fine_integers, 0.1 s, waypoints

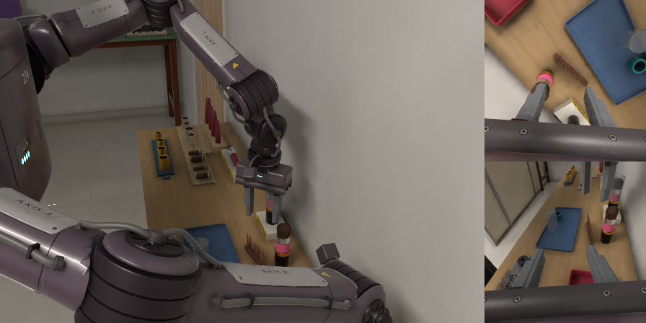R 535 -88 156, -33 87 -37, 93 36 0, 56. L 538 126 153, 0 0 -100, -83 55 0, 51. Base. Camera 385 -673 718, 12 87 -47, 99 -13 0
53539,-8777,15638,-11529,-16798,-7837,5608,53781,12579,15310,-14834,27666,19,5147,0,0,0

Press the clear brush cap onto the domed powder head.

53569,-8787,15517,-11537,-16799,-7830,5608,51201,12740,14486,-14813,27721,-64,5147,-2,3,-2
